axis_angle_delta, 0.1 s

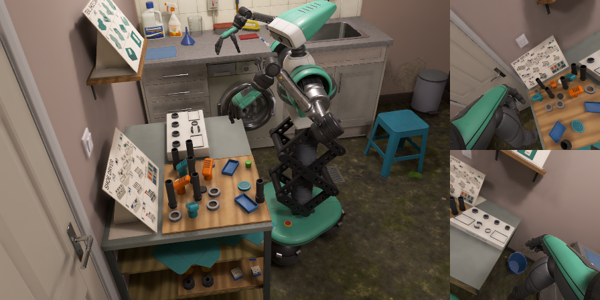R 340 -346 359, 1 20 -98, 100 0 1, 96, tips 15 -12 123, 21 106 124, 4 106 125, -13 107 122, -28 104 102. L 369 484 422, -2 -6 -100, -99 -13 2, 40, tips 15 -9 124, 15 -84 125, 6 -44 75, -10 -40 66, -21 -39 60. Base. Camera 503 1637 1118, -4 -81 -58, -99 9 -6

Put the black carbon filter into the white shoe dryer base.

right position: 0.0 0.0 0.1
left position: 1.9 -0.4 -1.5; rotation: -0.43 0.12 0.90 5.0; gripper: 4.0; thumb: 0.0 0.1 0.0; index: 0.0 0.0 0.0; middle: 0.0 0.0 0.0; ring: 0.0 0.0 0.1; little: 0.1 0.0 0.0
base: 0.0 0.0 0.0
